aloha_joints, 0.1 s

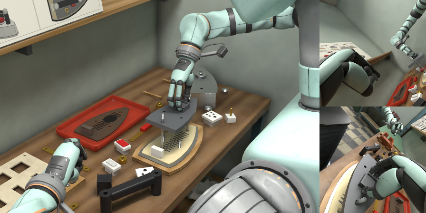R joints 88 86 -79 105 -62 73 93, 458 -231 121, -10 8 -99, -4 100 8, 27, tips 12 20 104, 20 59 106, 5 59 105. L joints 33 79 -35 125 14 23 47, 451 130 166, 33 -78 -53, -20 49 -85, 0, tips 18 -37 67, 15 -39 104, 5 -37 62. Torso joints 171. Base. Camera -43 596 650, 49 -72 -49, -82 -58 3
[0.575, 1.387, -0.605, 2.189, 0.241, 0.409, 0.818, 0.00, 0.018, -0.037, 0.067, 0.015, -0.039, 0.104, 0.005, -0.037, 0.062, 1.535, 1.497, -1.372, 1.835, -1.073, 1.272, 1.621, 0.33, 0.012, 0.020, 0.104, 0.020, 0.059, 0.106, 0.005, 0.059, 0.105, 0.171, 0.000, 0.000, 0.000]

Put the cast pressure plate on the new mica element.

[0.571, 1.388, -0.603, 2.190, 0.241, 0.411, 0.816, 0.00, 0.018, -0.037, 0.067, 0.015, -0.039, 0.105, 0.005, -0.036, 0.062, 1.521, 1.498, -1.371, 1.838, -1.067, 1.258, 1.613, 0.15, 0.017, 0.055, 0.089, 0.017, 0.035, 0.097, 0.005, 0.044, 0.099, 0.172, 0.000, 0.000, 0.000]
